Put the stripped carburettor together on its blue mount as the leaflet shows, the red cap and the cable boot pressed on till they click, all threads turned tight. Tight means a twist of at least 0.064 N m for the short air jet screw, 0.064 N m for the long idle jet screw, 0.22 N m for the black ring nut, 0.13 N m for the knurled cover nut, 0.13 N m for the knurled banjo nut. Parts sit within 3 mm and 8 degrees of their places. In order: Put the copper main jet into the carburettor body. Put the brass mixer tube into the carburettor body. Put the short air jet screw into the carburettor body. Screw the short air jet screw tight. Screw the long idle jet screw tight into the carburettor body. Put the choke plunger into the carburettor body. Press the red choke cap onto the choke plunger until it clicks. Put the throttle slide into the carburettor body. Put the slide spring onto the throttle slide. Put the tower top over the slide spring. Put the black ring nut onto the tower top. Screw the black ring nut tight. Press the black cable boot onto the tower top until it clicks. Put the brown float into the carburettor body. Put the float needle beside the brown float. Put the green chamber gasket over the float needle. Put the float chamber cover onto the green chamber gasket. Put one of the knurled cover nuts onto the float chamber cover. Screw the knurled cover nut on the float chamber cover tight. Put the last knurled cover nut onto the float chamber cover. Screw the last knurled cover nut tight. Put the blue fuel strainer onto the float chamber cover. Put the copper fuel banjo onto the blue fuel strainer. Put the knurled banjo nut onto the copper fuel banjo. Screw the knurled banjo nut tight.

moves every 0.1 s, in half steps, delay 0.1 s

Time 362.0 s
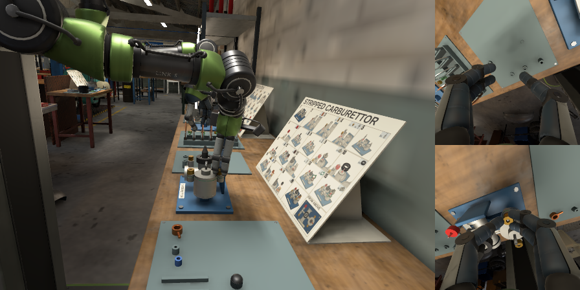C517 R505561396489599499468495405007t500486644i512510646m488510646e425488352 L487549468514597519443524421040t500529646i512472646m488472646e404489458

hold
hold
hold
R500496500t500506498i500494498m500493497
R500496500500492500500t500502499i500498499m500497499
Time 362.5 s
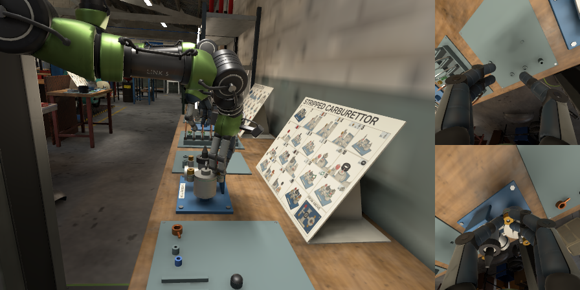C517 R505561396490599499460495409007t500486644i512510646m488510646e424489352 L487549468514597519443524421040t500529646i512472646m488472646e404489458

R500496500504458500500t500499500i500501500m500501500
R498496500508422500500t500498500i500502500m500502500
R498498500512396501500
R498498500512388501500
R498498500514384503500
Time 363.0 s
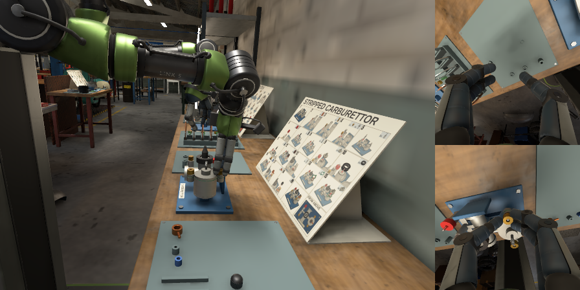C517 R505561396490600498514500401012t500483644i512513646m488512647e432487354 L488549468514597519443524421040t500529646i512472646m488472646e404489458

R496496500514384503500
R496496500514384503500
R494496500512392503500t500496502i500497501
R494498500508426502500i500496501
R496500500504464502500i500495500
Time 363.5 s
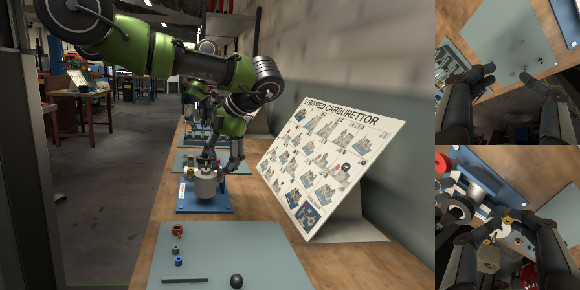C517 R505560396491600499582507443014t500480645i512512647m488512647e446483359 L488549468514597519443524421040t500529646i512472646m488472646e404489458

Rt500501500i500498499m500498500
R496500500500504502500t500507497i500495497m500495498
R496500500496538502500t500512496i500491496m500491497
R498500500492576500500t500511496i500490496m500491496
R498500500488602499500t500509497i500490496m500490496
